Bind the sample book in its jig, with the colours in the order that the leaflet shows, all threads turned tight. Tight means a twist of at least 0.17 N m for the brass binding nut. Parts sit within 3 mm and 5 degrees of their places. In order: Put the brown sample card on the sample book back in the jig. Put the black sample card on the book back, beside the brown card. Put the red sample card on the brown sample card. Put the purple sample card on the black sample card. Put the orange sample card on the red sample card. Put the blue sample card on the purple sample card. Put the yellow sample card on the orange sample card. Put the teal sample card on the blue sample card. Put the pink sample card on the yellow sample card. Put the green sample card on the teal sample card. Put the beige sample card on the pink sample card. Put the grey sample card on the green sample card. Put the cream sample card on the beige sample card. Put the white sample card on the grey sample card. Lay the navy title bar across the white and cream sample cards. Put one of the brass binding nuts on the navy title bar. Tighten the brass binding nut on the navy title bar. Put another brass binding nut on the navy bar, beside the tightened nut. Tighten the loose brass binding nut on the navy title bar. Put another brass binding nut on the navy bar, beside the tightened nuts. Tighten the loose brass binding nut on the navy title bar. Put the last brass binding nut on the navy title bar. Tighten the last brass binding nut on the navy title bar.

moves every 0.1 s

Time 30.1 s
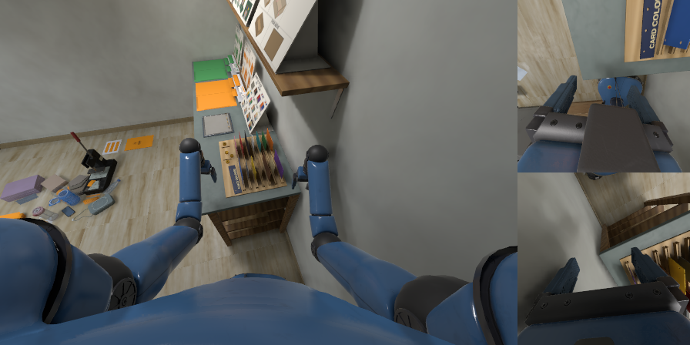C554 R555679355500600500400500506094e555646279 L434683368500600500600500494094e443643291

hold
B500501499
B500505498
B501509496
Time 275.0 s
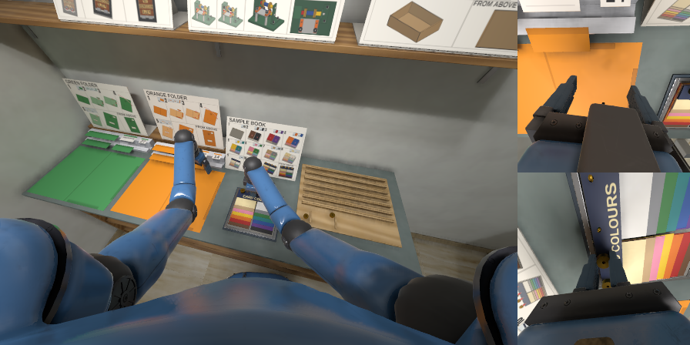C554 R495699358500600500471500404022e531638287 L425684387501600508591502458094e438634304

R500502500500554500500
R500502500500554500500
R500502500500555500500
R500502500500555500500
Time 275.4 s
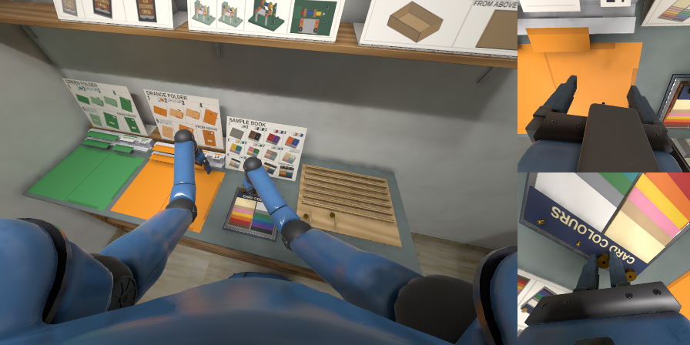C554 R495699358500600500414500449022e531638287 L425684387501600508591502458094e438634304

R500502500500554500500
R500502500500554500500
R500502500500554500500
R500502500500554499500
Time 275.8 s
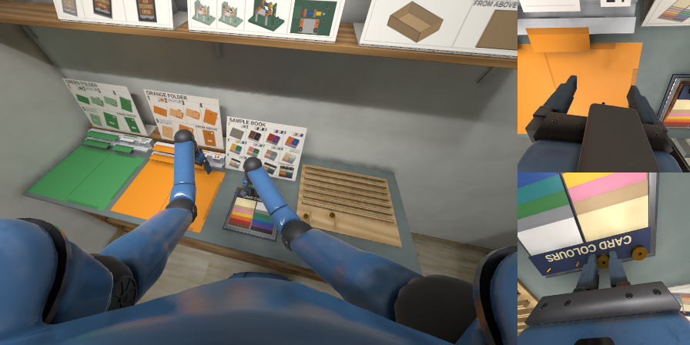C554 R495699358500600500408500539022e531638287 L425684387501600508591502458094e438634304

R500502500500554499500
R500502500500555500500
R500502500500555500500
R500502500500554500500
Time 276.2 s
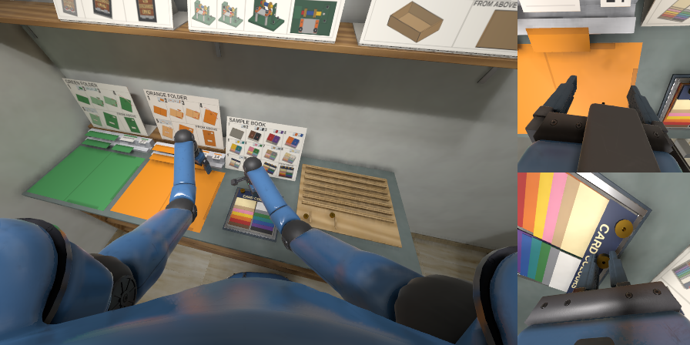C554 R495699358500600500468500595022e531638287 L425684387501600508591502458094e438634304

R500502500500554500500
R500502500500554500500
R500502500500554500500
R500502500500554500500
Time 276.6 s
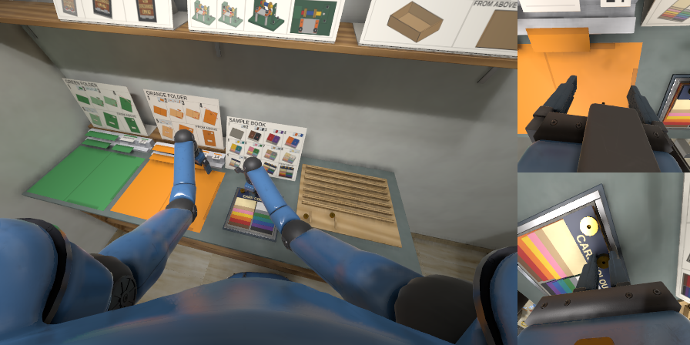C554 R495699358500600500548500588022e531638287 L425684387501600508591502458094e438634304

R500502500500551500500
R500502500500532500500
hold
hold
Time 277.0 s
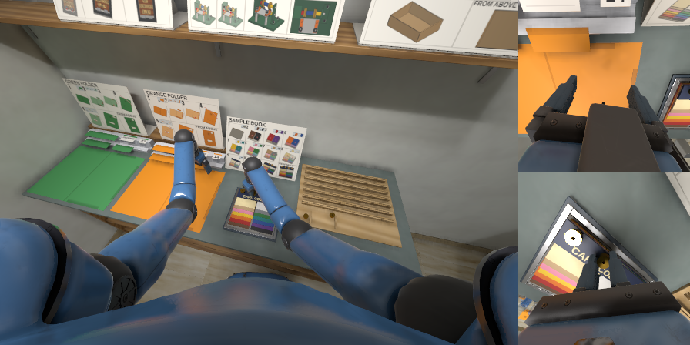C554 R495699358500600500578500563022e531638287 L425684387501600508591502458094e438634304

hold
R500502500500500500511
hold
hold
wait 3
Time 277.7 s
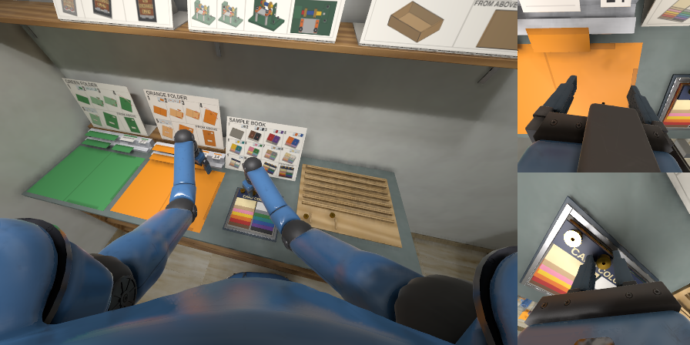C554 R495700358500600500578500563033e531638287 L425684387501600508591502458094e438634304

R500500499500487500500
R500499499500465500500
R500499499500450500500
R500500500500446500500
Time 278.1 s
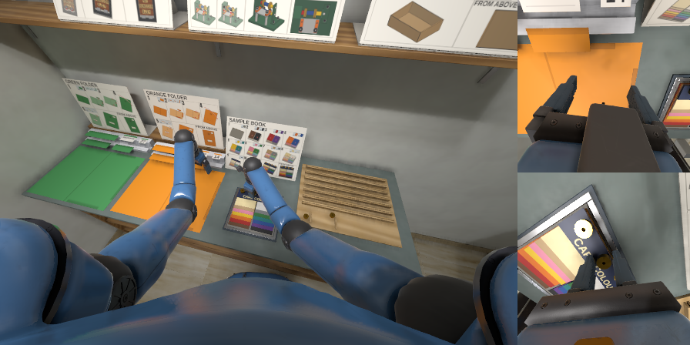C554 R495700358500600500542500591033e531638287 L425684387501600508591502458094e438634304

R500500500500445500500
R500499500500445500500
R500500500499445500500
R500500500499445500500
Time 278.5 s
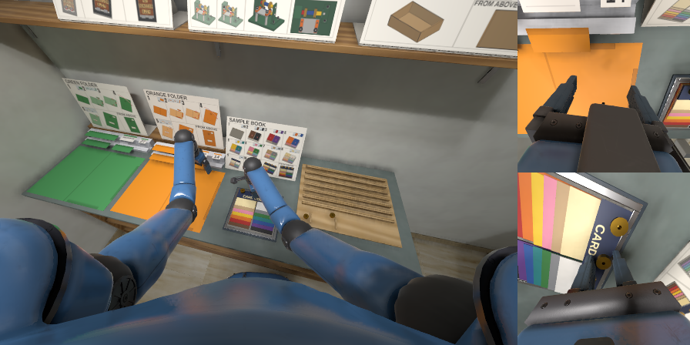C554 R495700358500600500459500591033e531638287 L425684387501600508591502458094e438634304

R500499500500446501500
R500499499500446501500
R501500499500445500500
R500500500500445500500
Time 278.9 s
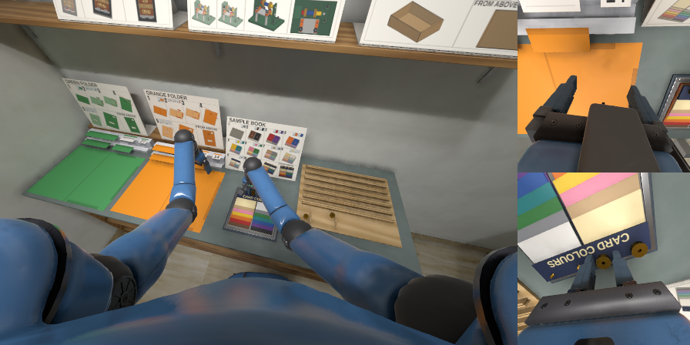C554 R495700358500600500405500530033e531638287 L425684387501600508591502458094e438634304

R500500500500445500500
R500499500500445500500
R500499499500445500500
R500499500500445500500
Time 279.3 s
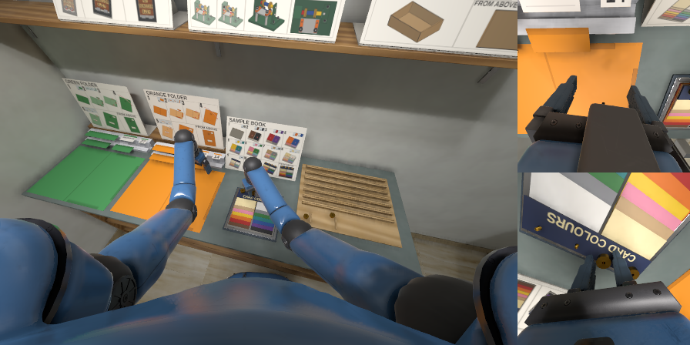C554 R495700358500600500409500458033e531638287 L425684387501600508591502458094e438634304

R500500500500446500500
R500500500500446500500
R500500500500445500500
R500500500500445500500
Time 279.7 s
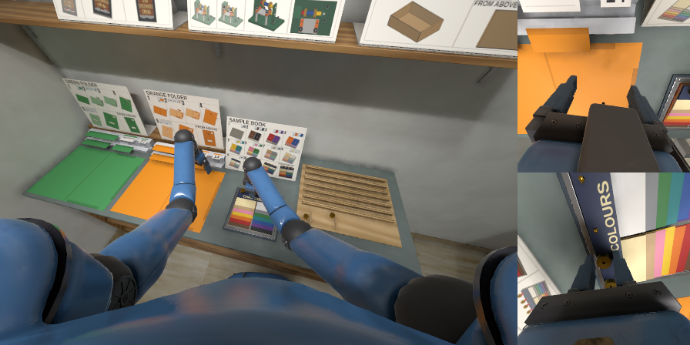C554 R495700358500600500482500402033e531638287 L425684387501600508591502458094e438634304

R500499500500446500500
R500499499500446500500
R500499499500445501500
R500500500500445501500
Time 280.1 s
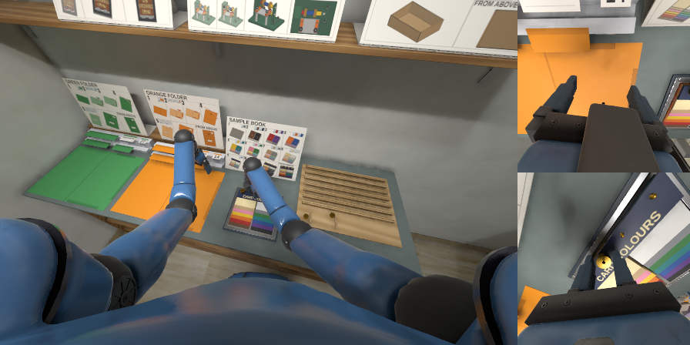C554 R495700358500600500561500421033e531638287 L425684387501600508591502458094e438634304

R500500500500446500500
R500499500500445500500
R500499500500458500479
R500500500500481500500
